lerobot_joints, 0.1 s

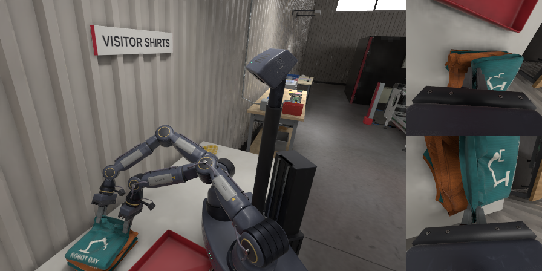R joints 37 59 37 72 -26 44 -152, 624 -252 113, 27 47 -84, 47 70 54, 7. L joints -74 97 -69 62 46 62 172, 501 -167 114, 29 21 -93, 52 79 34, 7. Torso joints 589. Base. Camera 385 618 889, -25 -89 -39, -97 25 4
{"right_j1.pos": 37.3, "right_j2.pos": 59.5, "right_j3.pos": 37.3, "right_j4.pos": 72.1, "right_j5.pos": -26.3, "right_j6.pos": 44.3, "right_j7.pos": -152.1, "right_grip.pos": 7, "left_j1.pos": -74.2, "left_j2.pos": 96.9, "left_j3.pos": -68.8, "left_j4.pos": 61.8, "left_j5.pos": 46.4, "left_j6.pos": 62.1, "left_j7.pos": 171.6, "left_grip.pos": 7, "t1.pos": 589.4, "forward.pos": 0.0, "left.pos": 0.0, "turn_left.pos": 0.0}

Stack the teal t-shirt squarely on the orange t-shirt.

{"right_j1.pos": 38.2, "right_j2.pos": 59.8, "right_j3.pos": 37.5, "right_j4.pos": 72.4, "right_j5.pos": -26.4, "right_j6.pos": 43.8, "right_j7.pos": -152.9, "right_grip.pos": 4, "left_j1.pos": -74.1, "left_j2.pos": 96.8, "left_j3.pos": -68.0, "left_j4.pos": 62.1, "left_j5.pos": 47.1, "left_j6.pos": 61.4, "left_j7.pos": 171.3, "left_grip.pos": 4, "t1.pos": 589.5, "forward.pos": 0.1, "left.pos": 0.2, "turn_left.pos": 0.0}
